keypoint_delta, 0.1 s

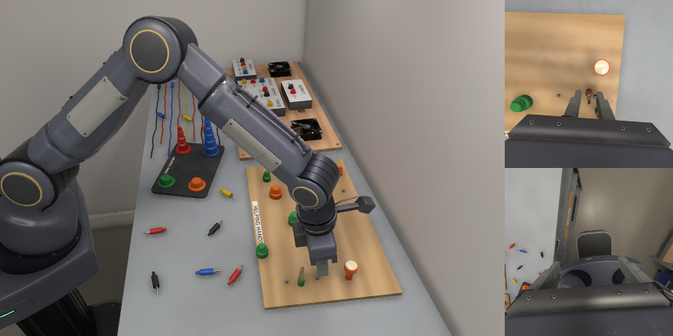R -433 347 240, 0 100 0, -90 0 -44, 110. L 116 628 448, 13 99 1, 3 0 -100, 28. Base. Camera 671, -2 64 76, 100 3 0

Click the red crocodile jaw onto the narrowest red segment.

R500500500499500500499500500 L500507500500499500500499500 B500500500
